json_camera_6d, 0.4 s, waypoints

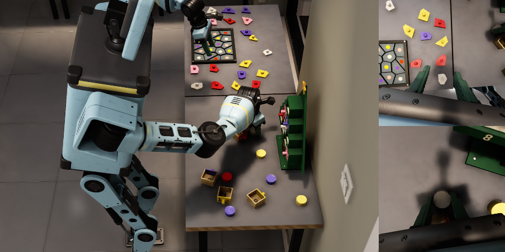R 260 11 2167, 21 58 79, 51 63 -59, 36. L 87 -318 2234, 35 69 63, -25 72 -65, 51. Base. Camera 1639, -3 -67 -74
{"right": {"position": [0.260, 0.011, 2.167], "rotation": [0.837, -0.522, 0.165, 0.508, 0.627, -0.591], "gripper": 0.036}, "left": {"position": [0.087, -0.318, 2.234], "rotation": [0.902, -0.076, -0.425, -0.246, 0.719, -0.650], "gripper": 0.051}, "base": [0.000, 0.000, 0.000]}

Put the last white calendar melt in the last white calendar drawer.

{"right": {"position": [0.253, -0.014, 2.139], "rotation": [0.836, -0.522, 0.166, 0.508, 0.626, -0.591], "gripper": 0.034}, "left": {"position": [0.086, -0.318, 2.234], "rotation": [0.902, -0.076, -0.425, -0.246, 0.719, -0.650], "gripper": 0.051}, "base": [0.000, 0.000, 0.000]}
